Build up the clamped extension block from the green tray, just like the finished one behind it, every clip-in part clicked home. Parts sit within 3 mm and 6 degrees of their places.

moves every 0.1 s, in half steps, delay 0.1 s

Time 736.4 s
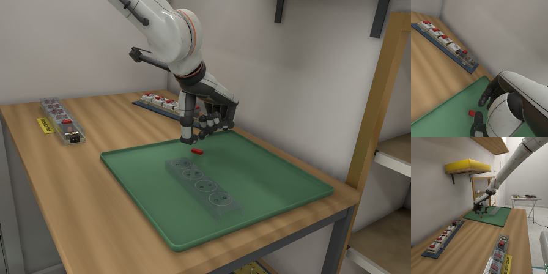C522 R501581441500600500558500581003t524549655i525585657m509561605r486557594l470555584e401461398

R498494499500512500500t500492500i499507500
R497492498501526498500
R496492495500536500500
R494496494500538500500
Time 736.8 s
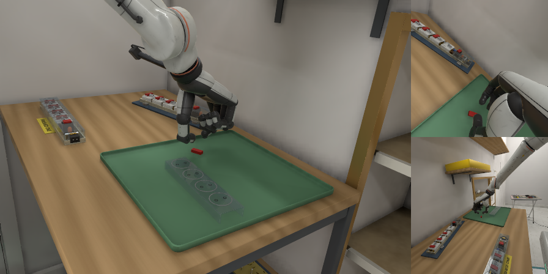C522 R501580441500600500571500570014t524542655i524592657m509562605r486557594l470555584e397459398

R496498495498536499500i500500499
R496498495498536499500
R497496498498534499500
R497498498498530499500
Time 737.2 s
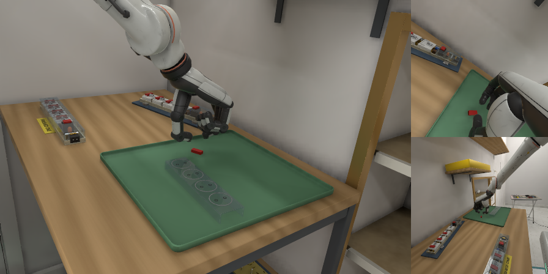C522 R500580440499600501588500548015t524541655i524592656m509562605r486557594l470555584e392458399

R497498498498524499500
R497500498498522499500
R497500498498522499500
R497498498498522499500
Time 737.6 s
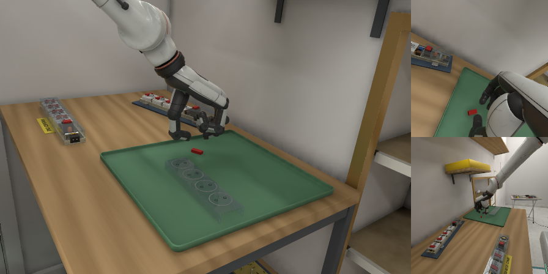C522 R500580440500600501595500532015t524541655i524592656m509562605r486557594l470555584e390457399

R498498496498522499500
R497498498499524502500
R498500496499526502500
R498498496498526499500
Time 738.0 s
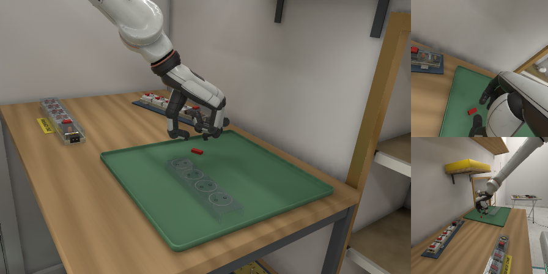C522 R500580440499600501599500514015t524541655i524592656m509562605r486557594l470555584e389457400

R498498496498528499500
R498498496498528499500
R498500496497538501500
R496500495499554502500
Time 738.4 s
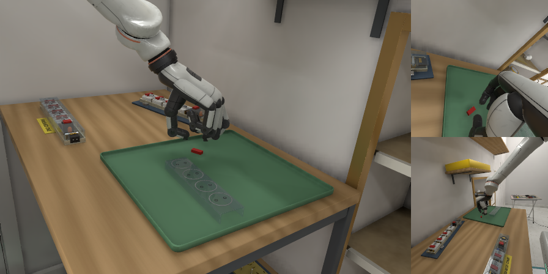C522 R499580439500600500600500491015t524541655i524592656m509562605r486557594l470555584e389457402

R496500495498560499500
R496502495498554499500
R497504498497538501500
R497504498499522502500
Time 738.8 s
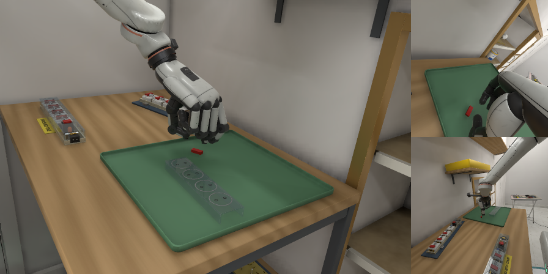C522 R499580438501600501589500454015t524541655i524592656m509562605r486557594l470555584e392459407

R497504498499512502500
hold
hold
R500500500
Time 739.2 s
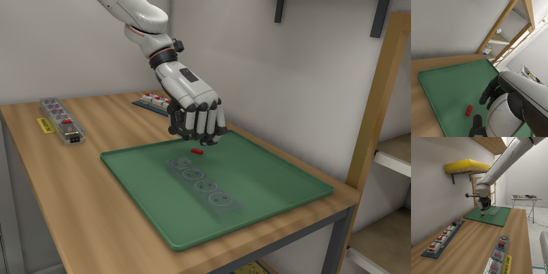C522 R499580438500600500586500449015t524541655i524592656m509562605r486557594l470555584e393459408

R505506507
R511514513
R509518512500502500500
R507520508
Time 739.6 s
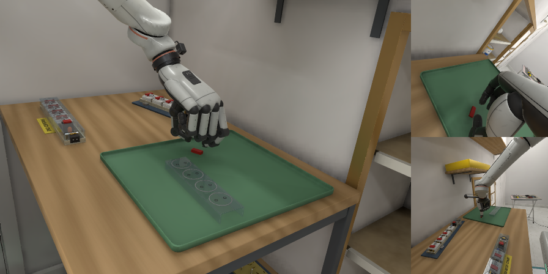C522 R500583440500600500586500450015t524541655i524592656m509562605r486557594l470555584e396460409

R502518504500500500500
R500516500
R498510499
R498506499
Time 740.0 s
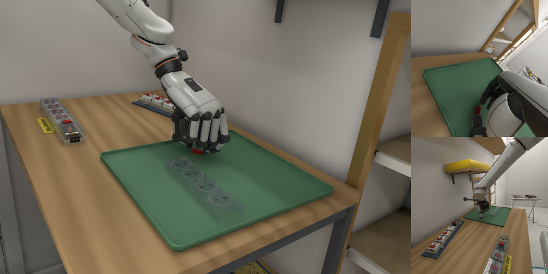C522 R501587441499600500586500449015t524541655i524592656m509562605r486557594l470555584e399462411

hold
hold
hold
Rt500505500i500495500
hold
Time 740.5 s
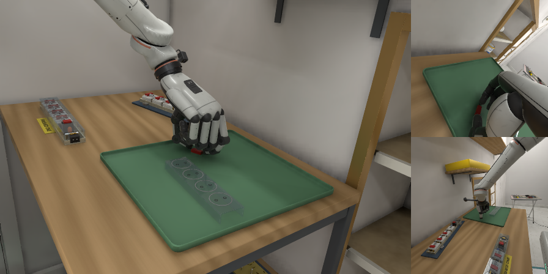C522 R501587441500600500586500449013t524542655i524591656m509562605r486557594l470555584e399462411

hold
Rt500502500i500495500
Rt500499499i500498499
Rt501502498i501496498m500500497r500501497l500501497
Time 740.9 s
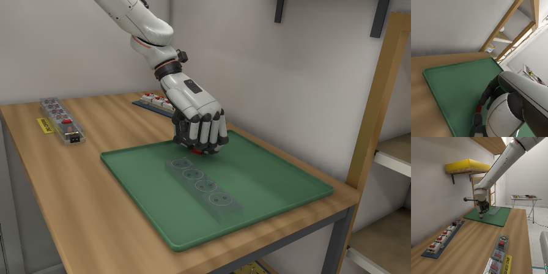C522 R501587441500600500586500449009t524545655i525588657m509562605r486557594l470555584e399462411

Rt501505497i501495497m500499495r500500496l501501496
R498500499t501505498r500500496
Rt501507498i501494498m500500495r500500496l501501496
Rm500500495r500500496
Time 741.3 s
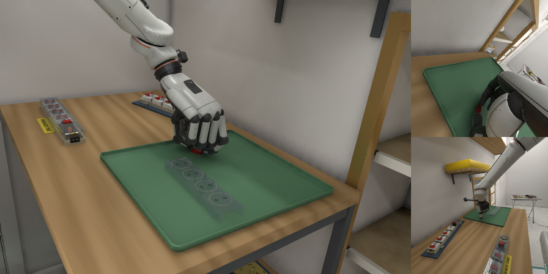C522 R501588441500600500586500449009t524544654i525587656m509561600r486557589l470556580e399462411

R499496497m500500496r500501496l500501497
R499494497m500500496r500501496l500501497
R498488499m500500496r500501496l500501497
R500482500m500500496r500501496l500501497
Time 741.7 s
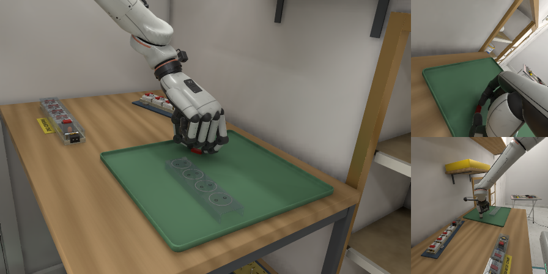C522 R501586441500600500586500449009t525544655i525587657m509561594r486558584l470558575e399462411

R500474500m500501497r500501497l500501497
R498470499
R498468499m500502498r499502498
R498468499
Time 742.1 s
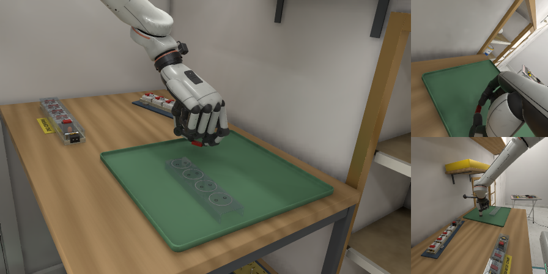C522 R501581441500600500586500449009t525544655i525587657m509562590r486559580l469559573e396460409

R500476500
hold
R499496497
R499498497
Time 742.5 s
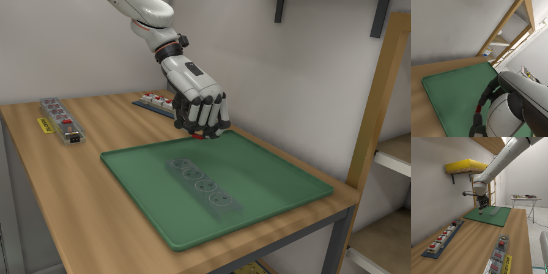C522 R501578441500600500586500449010t525544655i525587657m509563589r486560580l469559572e395460409

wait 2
R497498510500494500500
R493496524500488500500
R487496546499474502500
R484494567501460503500
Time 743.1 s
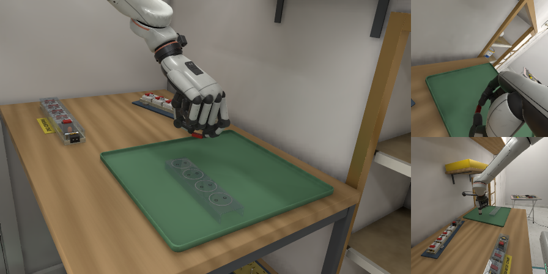C522 R500577445499600500589500455010t525544655i525587657m509563589r486560580l469559572e394460409

R479494592502448504500
R476492609502440504500
R474492617502436504500
R473492618502434504500
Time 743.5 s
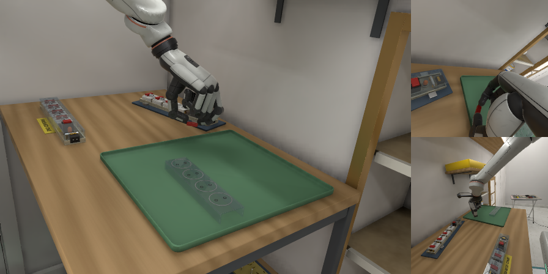C522 R496577462497600498599503487010t525544655i525587657m509563589r486560580l469559572e393460411

R474492612501436505500
R475490610501438505500
R476492609502440504500
R475494606502440504500
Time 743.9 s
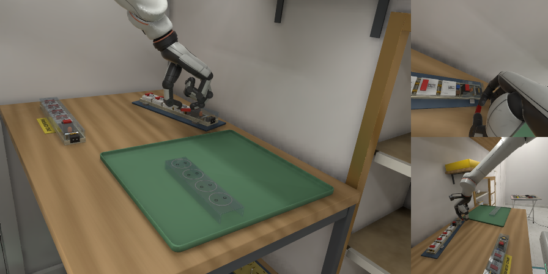C522 R490575490495600493591507540010t525544655i525587657m509563589r486560580l469559572e396462417

R478498594502446504500
R483500578503456502500
R487504555505470503500
R492506530505482503500
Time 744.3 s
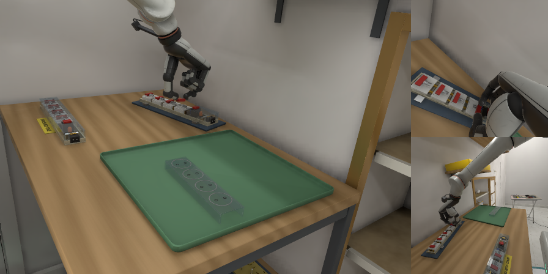C522 R486575509497599490571509570010t525545655i525587657m509563589r486560580l469559572e400467424

R497506512503492502500
R502504501
R503502495
R501502494
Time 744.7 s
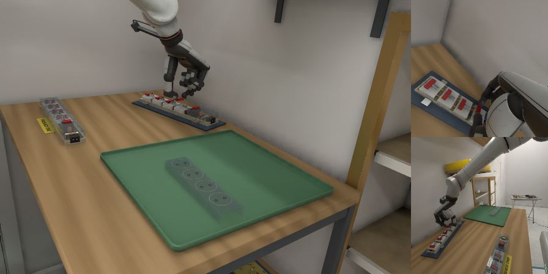C522 R485576512496600491567509574010t525545655i525587657m509563589r486560580l469559572e402467425

hold
hold
hold
R499500497502500501500
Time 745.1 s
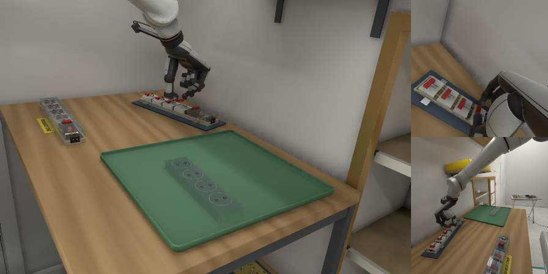C522 R486577512496600491567509574010t525545655i525587657m509563589r486560580l469559572e402467425

R499504497501498503500
R499506497
R500508500
R500506500
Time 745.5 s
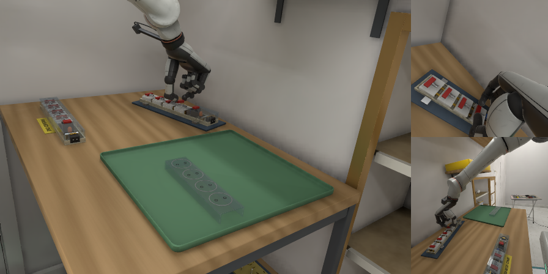C522 R486578511495600491566510574010t525545655i525587657m509563589r486560580l469559572e403468425

R499504497
R500500496
R503500495
R503498495
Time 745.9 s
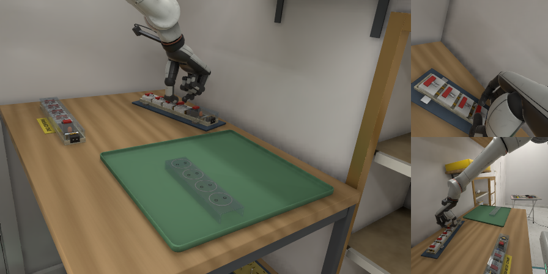C522 R486579511495600492566510574010t525545655i525587657m509563589r486560580l469559572e403468425

R502498497
R500500496
R499502497
R500502500
